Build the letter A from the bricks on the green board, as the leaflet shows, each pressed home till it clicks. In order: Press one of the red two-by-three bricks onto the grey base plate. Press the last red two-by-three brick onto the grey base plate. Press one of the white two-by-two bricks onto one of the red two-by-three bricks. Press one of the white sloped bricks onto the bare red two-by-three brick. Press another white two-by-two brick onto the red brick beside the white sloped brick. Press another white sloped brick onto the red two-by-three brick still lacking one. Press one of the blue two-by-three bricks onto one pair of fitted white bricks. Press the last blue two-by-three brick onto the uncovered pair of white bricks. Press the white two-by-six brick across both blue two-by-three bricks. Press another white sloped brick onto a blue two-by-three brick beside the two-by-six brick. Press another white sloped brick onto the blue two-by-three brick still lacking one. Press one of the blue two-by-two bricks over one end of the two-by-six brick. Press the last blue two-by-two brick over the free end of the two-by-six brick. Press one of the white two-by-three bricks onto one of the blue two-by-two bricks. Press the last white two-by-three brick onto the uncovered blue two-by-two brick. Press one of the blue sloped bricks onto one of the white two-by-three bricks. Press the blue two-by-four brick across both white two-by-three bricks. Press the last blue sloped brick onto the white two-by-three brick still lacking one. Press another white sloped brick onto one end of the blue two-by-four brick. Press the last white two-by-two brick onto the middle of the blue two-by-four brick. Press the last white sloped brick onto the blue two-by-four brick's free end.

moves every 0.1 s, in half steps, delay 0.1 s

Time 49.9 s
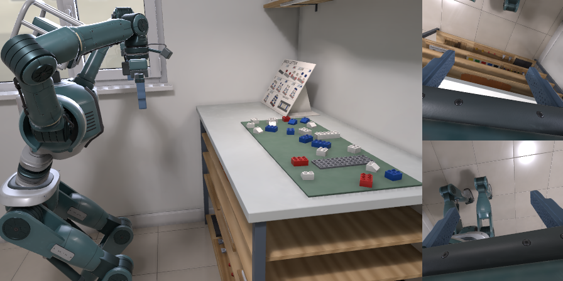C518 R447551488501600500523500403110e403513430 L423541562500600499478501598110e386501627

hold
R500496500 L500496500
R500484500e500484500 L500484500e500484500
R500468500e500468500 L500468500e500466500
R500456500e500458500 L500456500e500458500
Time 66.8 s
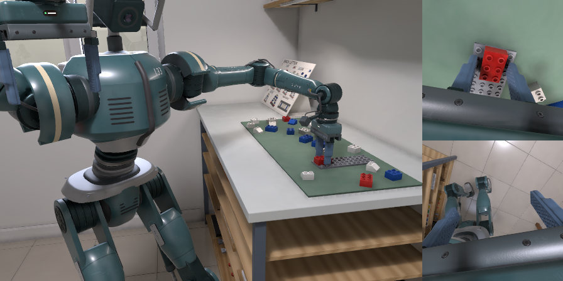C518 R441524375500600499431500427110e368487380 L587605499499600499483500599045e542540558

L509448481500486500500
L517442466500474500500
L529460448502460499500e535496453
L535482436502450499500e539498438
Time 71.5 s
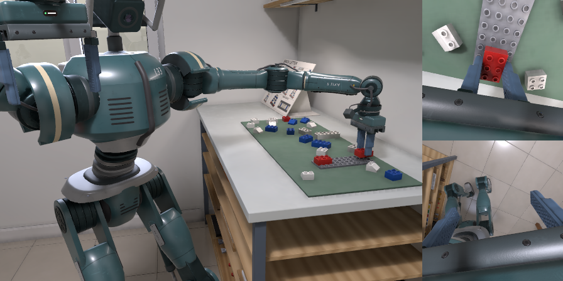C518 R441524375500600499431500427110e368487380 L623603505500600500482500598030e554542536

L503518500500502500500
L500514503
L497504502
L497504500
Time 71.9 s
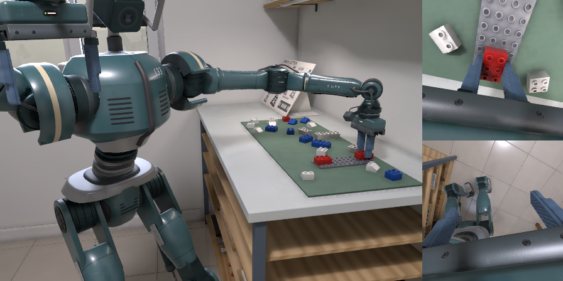C518 R441524375500600499431500427110e368487380 L623605505500600500483500598030e554543535

hold
hold
L500506500
L500516500
L502528499500500503500
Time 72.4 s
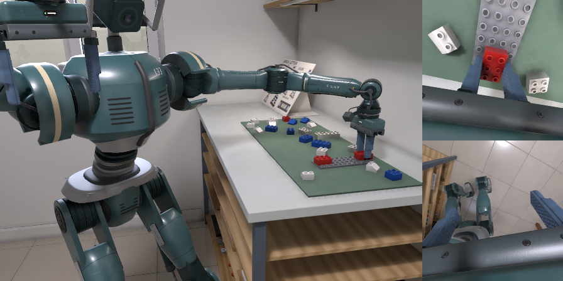C518 R441524375500600499431500427110e368487380 L623605505500600500482500598030e554543536

L502532499501500504500
L502526499501500504500
L500516500
L500504500500500500500
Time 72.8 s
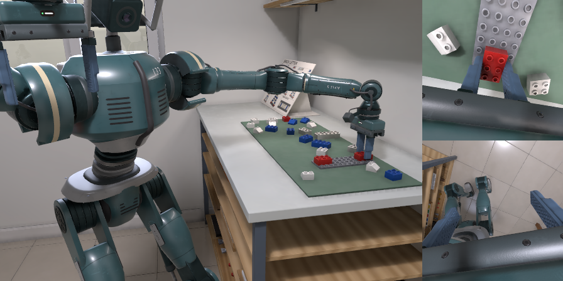C518 R441524375501600499431500427110e368487380 L623606505499600499482501598030e554544534

L500502500502500499500
hold
hold
hold
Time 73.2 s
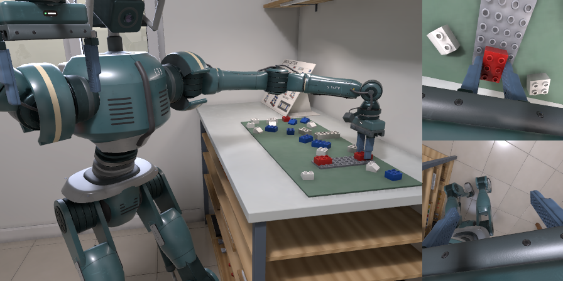C518 R441524375500600499431500428110e368487380 L623606505499600500482500598030e554544535

L500502500500500500515
hold
hold
hold
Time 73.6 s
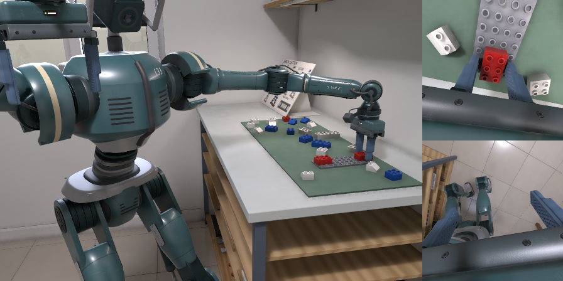C518 R441524375500600499431500428110e368487380 L623606505499600499482500598045e554544535

L500496500
L500482500
L501466504500498500500
L500448517500492500500
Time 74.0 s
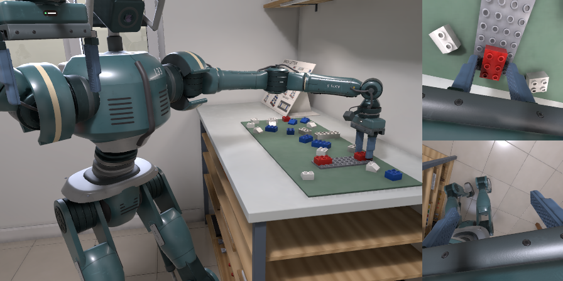C518 R441524375500600499431500427110e368487380 L623604505499600500482500598045e554543535

L501442533500484500500
L504466551500474500500
L506498564500466500500
L504516568500466500500
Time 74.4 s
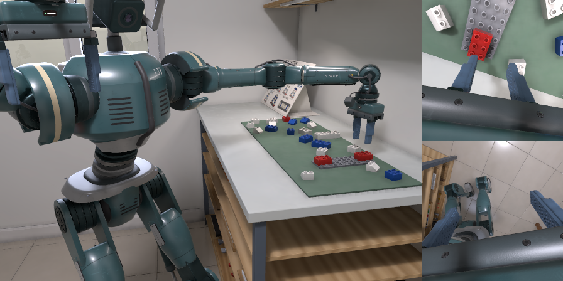C518 R441524375500600499431500427110e368487380 L624595514500600500467500594045e553540539

L503518564500468500500
L503524547500476500500
L502528528500486500500
L504518512
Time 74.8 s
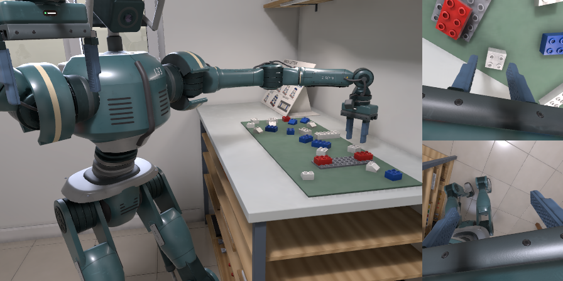C518 R441524375500600499431500427110e368487380 L624599526500600499448500586045e551541543

L501506504
hold
hold
L500518500
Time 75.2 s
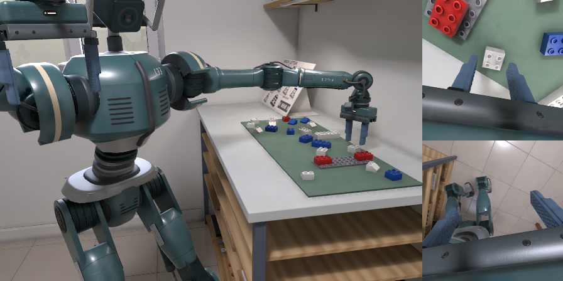C518 R441524375500600499431500427110e368487380 L624601527500600499447500585045e551542543

L501536502
L501536502
L500526500
hold
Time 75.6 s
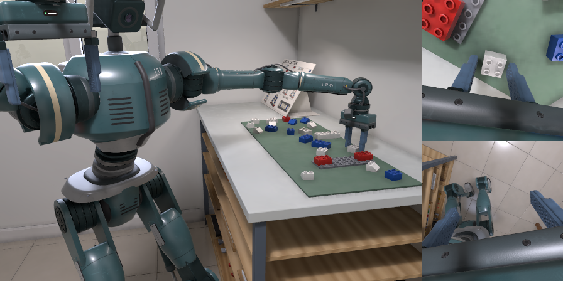C518 R441524375500600499431500427110e368487380 L625607527500600499448500585045e551543543

L500504500
L500500500
hold
L500500500500500500460
L500500500500500500460
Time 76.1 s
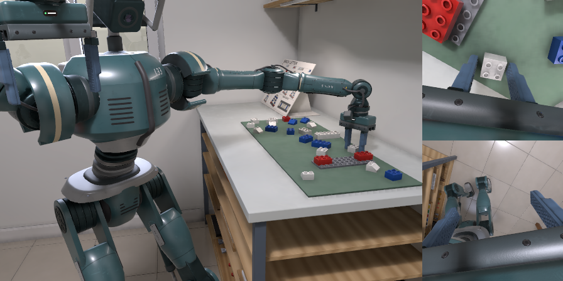C518 R441524375500600499431500427110e368487380 L624608527500600499448500585045e551544542

L500500500500500500460
L500500500500500500463
hold
hold
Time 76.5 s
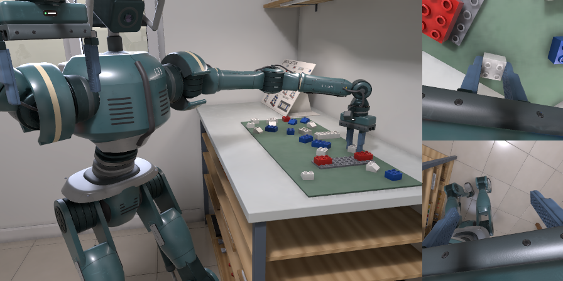C518 R441524375500600499431500427110e368487380 L624608527500600499448500585031e551544542

L500496500
L498482497
L496468488500506500500
L488460462500518500500
L478462435500530500500e500478507
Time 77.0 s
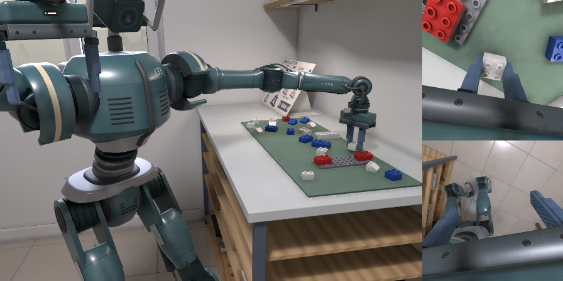C518 R441524375500600499431500427110e368487380 L624603525500600499451501587031e551542544

L473468416500538500500e502482499
L473476414500540500500
L478496435500530500500
L486512459500518500500
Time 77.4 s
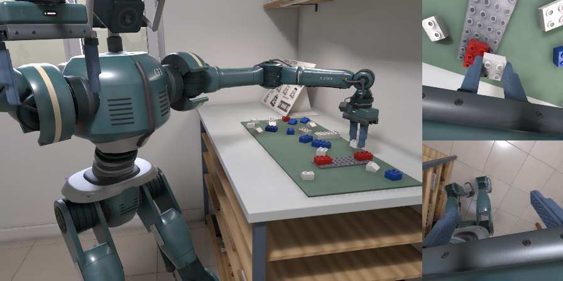C518 R441524375500600499431500428110e369487380 L618597507500600500476500597031e551540543

L493514480
L498506494498502501500
hold
L501500502500500500500
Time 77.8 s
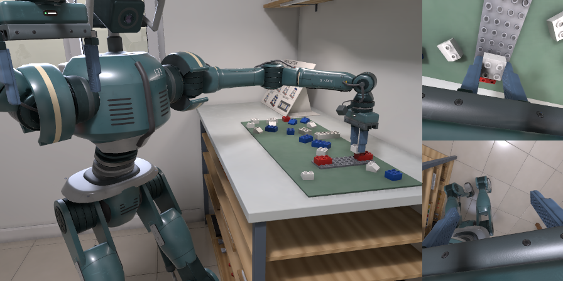C518 R441524375500600499431500427110e369487380 L617599504500600499482501598031e552540542

hold
L501506502501502502500
L501512502500504503500
L498510501
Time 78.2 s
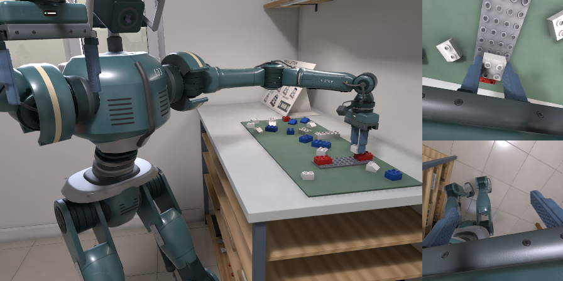C518 R441524375500600499431500427110e369487380 L617601504499600499483500599031e552541541

L497504500
hold
L500502497
hold
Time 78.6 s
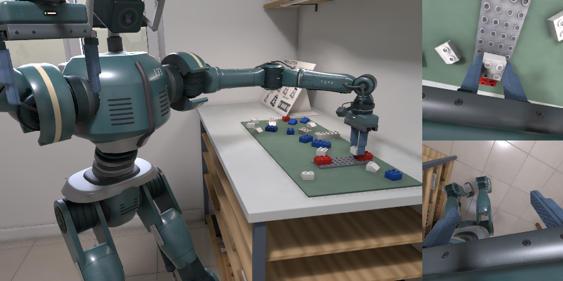C518 R441524375500600499431500427110e369487380 L617601504499600499483501599031e552541542

L500504500
L500512500
L500518500
L500518500500500503500
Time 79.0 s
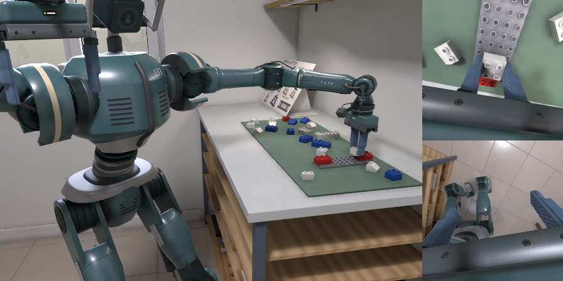C518 R441524375500600499431500427110e369487380 L617602504499600499483501599031e552541542

L502516499501500504500
L500510500500500503500
L500502500500500500500
hold
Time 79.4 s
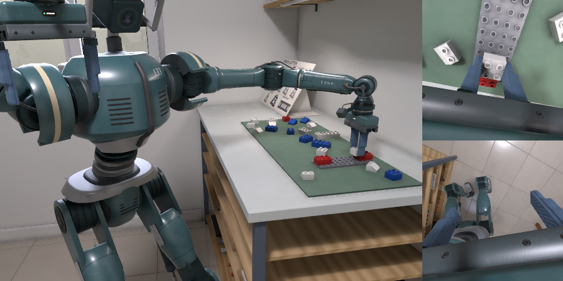C518 R441524375500600499431500427110e368487380 L617602504499600499483500599031e552541541

hold
hold
L500500500500500500514
hold
hold
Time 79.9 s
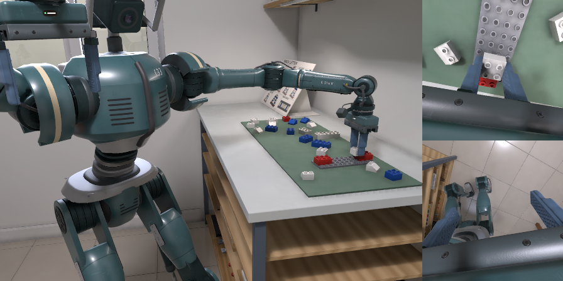C518 R441524375500600499431500428110e369487380 L617602504499600499483500599031e552541541

L500500500
L500492500
L499478498
L487460492502490499500
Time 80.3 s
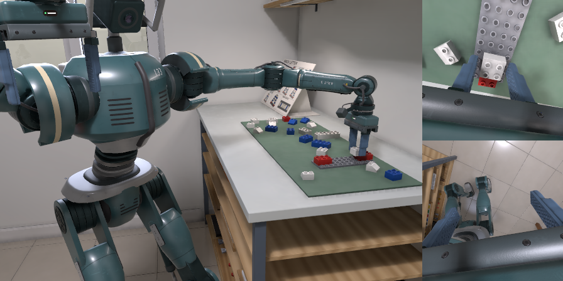C518 R441524375500600499431500428110e369487380 L617601504499600499483500599045e552541541

L468448483502474499500
L450456471500460500500
L436480462500450500500
L430500456500442500500
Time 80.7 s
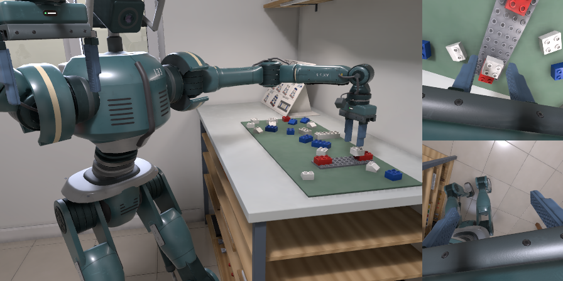C518 R441524375500600499431500427110e369487380 L610592500500600500466500594045e550539546

L427510456500438500500
L427514456500440500500
L427514456500440500500
L427514456501438502500
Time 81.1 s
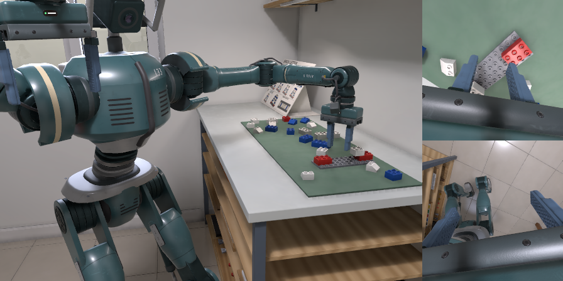C518 R441524375500600499431500428110e369487380 L592593489501600500425501566045e547539551

L427514456501438502500
L428516458500440500500
L431518458500442500500
L442520467498452501500
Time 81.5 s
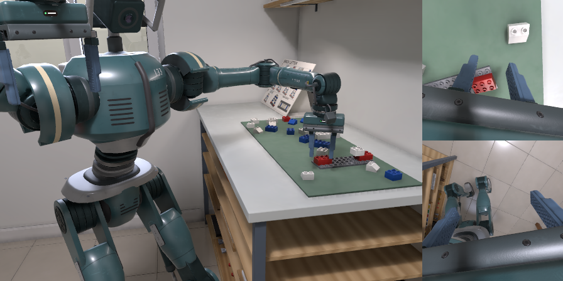C518 R441524375500600499431500427110e369487380 L578596481501600500405501531045e547540550

L461524476498468501500
L479520488500482500500
L492510496500492500500
L499502498
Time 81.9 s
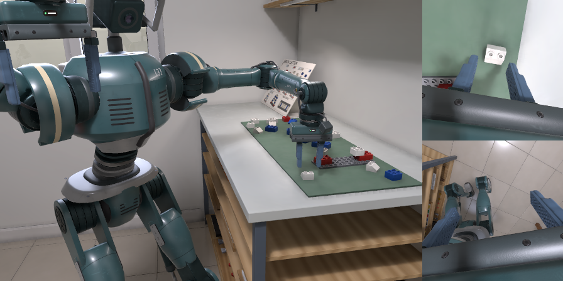C518 R441524375500600499431500427110e369487380 L569601475501600500400501505045e549541548

hold
hold
L500518500
L499536498500498500500e502502496
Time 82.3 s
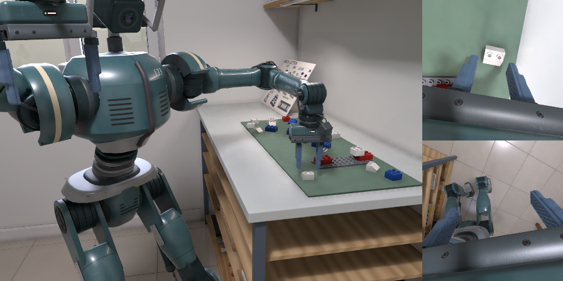C518 R441524375500600499431500427110e369487380 L568602475500600499400500504045e549542548

L499536498e502500496
L502524499
L500512500
L500504500
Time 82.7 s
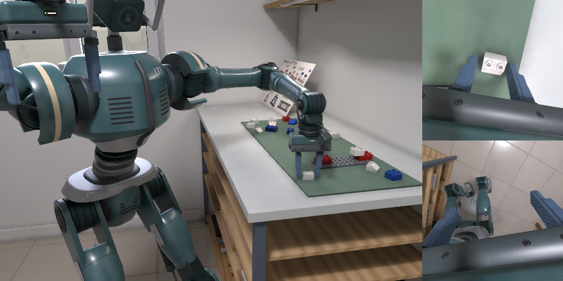C518 R441524375500600499431500427110e368486380 L568608475500600500400500503045e549542548

hold
hold
L500500500500500500460
L500500500500500500460
L500500500500500500460
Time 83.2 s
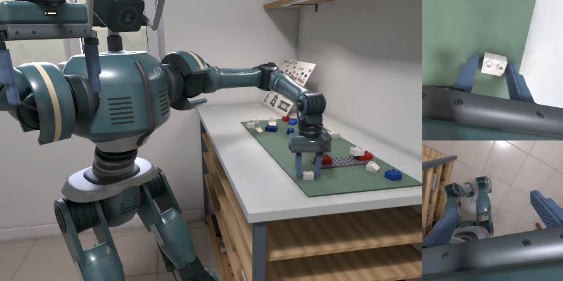C518 R441524375500600499431500427110e368486380 L568608475500600500400500503039e549542547

L500500500500500500466
hold
hold
L501494502500496500500
L503480505500488500500
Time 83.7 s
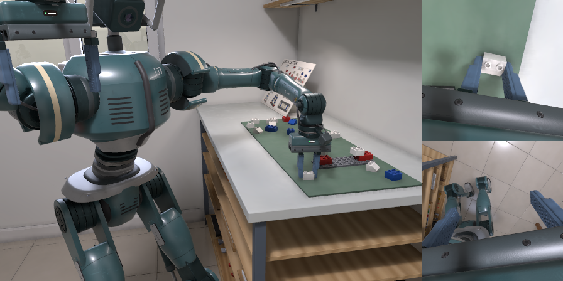C518 R441524375500600499431500427110e368486380 L568608475500600500400500503031e549542547

L508470511500476500500
L514468520500460500500
L517470524500446500500
L518472526500440500500
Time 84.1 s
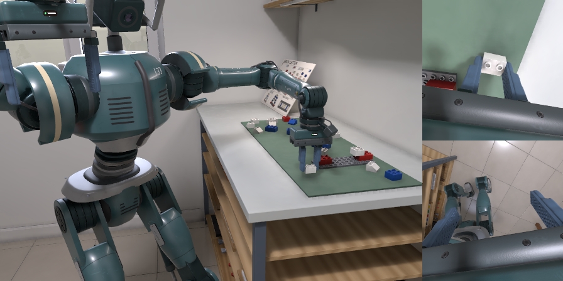C518 R441524375500600499431500427110e368486380 L570603477501600500401500484031e548541550

L520476528500438500500
L521480529500438500500
L521484529500438500500
L520486528500438500500
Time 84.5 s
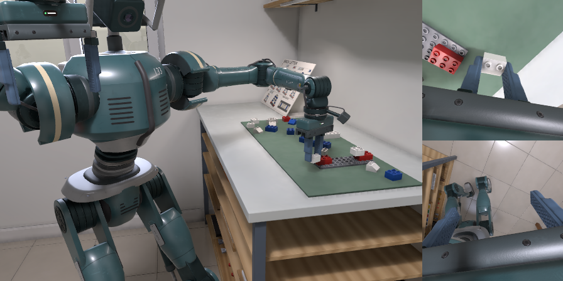C518 R441524375500600499431500427110e368486380 L575597484500600500419500441031e545539554

L520490528503438500500
L520494528503438500500
L520498528500438500500
L521502529499438498500
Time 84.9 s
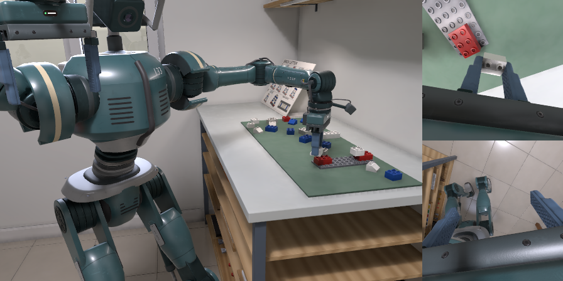C518 R441524375500600499431500427110e368486380 L580595491500600501461501408031e543539557

L521506529500440500500
L518510526500442500500
L515516521502452499500
L513520515502466499500
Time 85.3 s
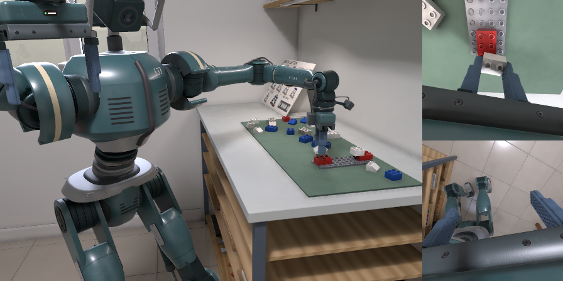C518 R441524375500600499431500427110e368486380 L584596497500600500505500400031e541539559

L509518509500480500500
hold
L498502501500498500500
hold
